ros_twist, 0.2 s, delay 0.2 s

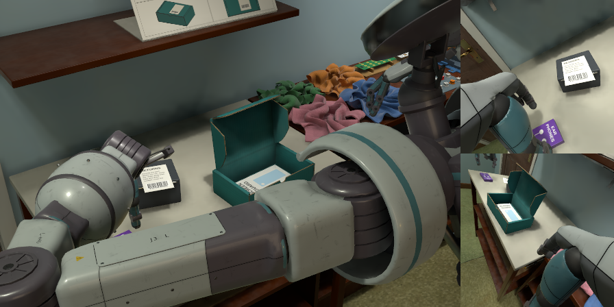R 524 -433 980, -13 7 -99, 79 61 -6, 119, tips 21 -14 152, 30 125 155, 5 130 154. L 644 347 911, 1 -9 -100, -100 -8 -1, 49, tips 21 -11 154, 22 -106 155, 8 -54 93. Base. Camera -398 752 1732, 71 -48 -52, -57 -82 -2

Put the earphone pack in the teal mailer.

right_twist: {linear: {x: 0.000, y: 0.000, z: 0.000}, angular: {x: 0.00, y: 0.00, z: 0.00}}
right_gripper: {position: 0.119}
right_thumb: {thumb_x: 0.000, thumb_y: 0.000, thumb_z: 0.000}
right_index: {index_x: 0.000, index_y: 0.000, index_z: 0.000}
right_middle: {middle_x: 0.000, middle_y: 0.000, middle_z: 0.000}
left_twist: {linear: {x: 0.005, y: 0.016, z: -0.151}, angular: {x: 0.00, y: 0.00, z: 0.00}}
left_gripper: {position: 0.049}
left_thumb: {thumb_x: 0.000, thumb_y: 0.000, thumb_z: 0.000}
left_index: {index_x: 0.000, index_y: 0.000, index_z: 0.000}
left_middle: {middle_x: 0.000, middle_y: 0.000, middle_z: 0.000}
cmd_vel: {linear: {x: 0.000, y: 0.000}, angular: {z: 0.00}}
